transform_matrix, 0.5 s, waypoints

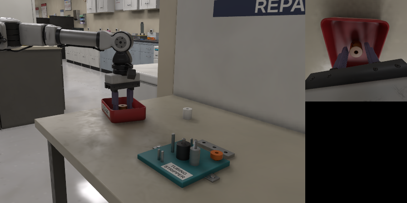R 753 -56 30, 1 1 -100, -97 26 0, 44. Camera 112 -655 292, 78 57 -26, 60 -80 2
matrix: -0.257 -0.967 0.006 0.753 -0.966 0.257 0.007 -0.056 -0.008 -0.004 -1.000 0.030; gripper: 0.044

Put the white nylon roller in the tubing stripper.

matrix: -0.257 -0.966 0.009 0.782 -0.966 0.257 0.005 -0.098 -0.008 -0.007 -1.000 0.099; gripper: 0.051
